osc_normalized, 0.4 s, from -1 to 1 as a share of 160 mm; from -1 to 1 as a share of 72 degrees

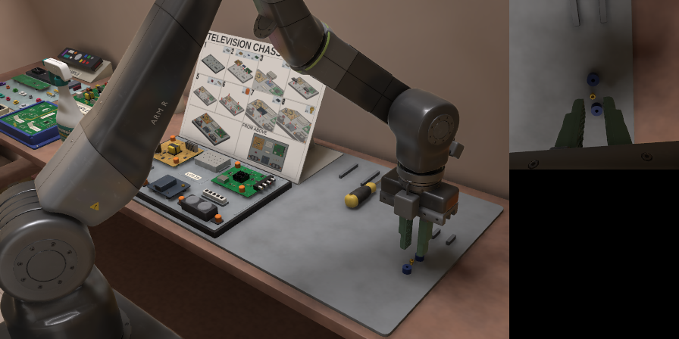R 539 -269 755, 0 0 -100, -3 -100 0, 20. Base. Camera -167 -620 1355, 61 61 -50, 68 -73 -7

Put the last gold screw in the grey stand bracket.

[-0.001, 0.012, 0.001, 0.000, 0.000, 0.000, 0.64, 0.000, 0.000, 0.000]
